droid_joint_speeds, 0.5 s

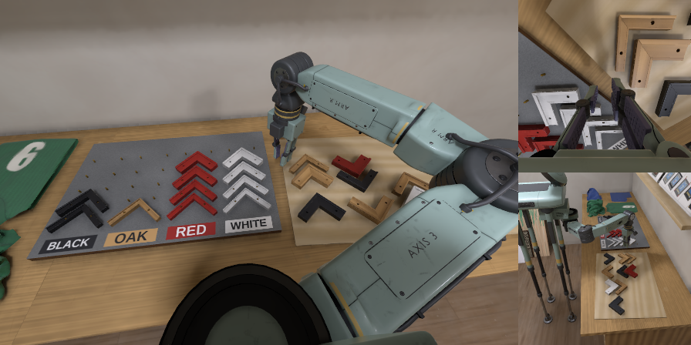R joints 75 104 -83 111 -74 91 86, 658 -139 84, 0 1 -100, -76 -65 -1, 23. Torso joints 621. Base. Head -8 50. Camera 232 -11 526, 64 -9 -77, -14 -99 0

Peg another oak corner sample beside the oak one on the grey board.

[0.09, -0.07, -0.10, -0.12, -0.10, -0.03, -0.21, 0.81, 0.000, 0.000, 0.000, 0.000, 0.00, 0.00]
